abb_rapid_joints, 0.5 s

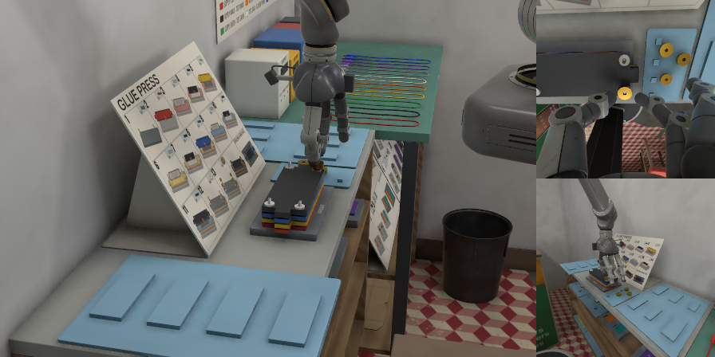R joints -34 32 -34 128 29 34 37, 472 26 97, 1 0 -100, 25 -97 0, 28, tips 0 -26 175, 30 99 174, 0 25 178, -30 99 174. Torso joints 853. Base. Camera -162 1225 616, 49 -78 -39, -85 -52 -1
MoveAbsJ [-34.3,32.1,-34.5,128.3,29.4,34.2,36.7], vmax, fine, tool0;
g_MoveTo 28.0;
Set_thumb [0.0,-26.4,175.4];
Set_index [30.3,98.8,174.2];
Set_middle [0.0,24.9,177.8];
Set_ring [-30.3,99.1,174.4];
Set_torso [853.3];
Set_base [0.0,0.0,0.0];

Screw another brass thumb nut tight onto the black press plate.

MoveAbsJ [-26.3,29.5,-30.9,126.0,19.9,36.4,17.7], vmax, fine, tool0;
g_MoveTo 32.7;
Set_thumb [0.0,-28.8,175.6];
Set_index [30.3,123.6,157.7];
Set_middle [0.0,26.9,178.1];
Set_ring [-30.3,124.0,157.7];
Set_base [-0.1,0.0,0.0];
